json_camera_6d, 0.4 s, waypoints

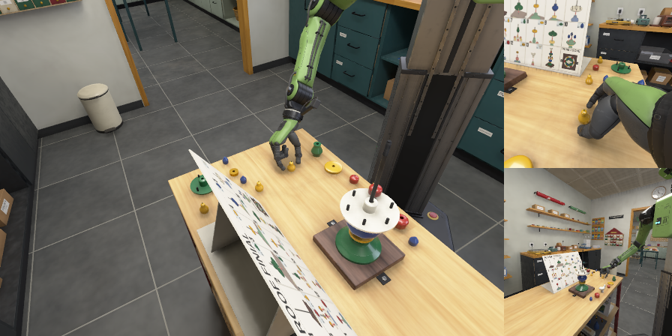R 121 -15 908, 30 92 24, -89 36 -29, 25, tips 15 19 124, 15 75 125, 7 43 74, -10 40 66. Camera 1403, -8 -74 -67
{"arm": {"position": [0.121, -0.015, 0.908], "rotation": [0.354, 0.126, -0.927, -0.887, 0.359, -0.290], "gripper": 0.025, "thumb": [0.015, 0.019, 0.124], "index": [0.015, 0.075, 0.125], "middle": [0.007, 0.043, 0.074], "ring": [-0.010, 0.040, 0.066]}}

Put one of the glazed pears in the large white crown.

{"arm": {"position": [0.125, -0.005, 0.910], "rotation": [0.338, 0.134, -0.932, -0.897, 0.346, -0.275], "gripper": 0.026, "thumb": [0.015, 0.019, 0.124], "index": [0.015, 0.075, 0.125], "middle": [0.006, 0.044, 0.074], "ring": [-0.010, 0.040, 0.066]}}
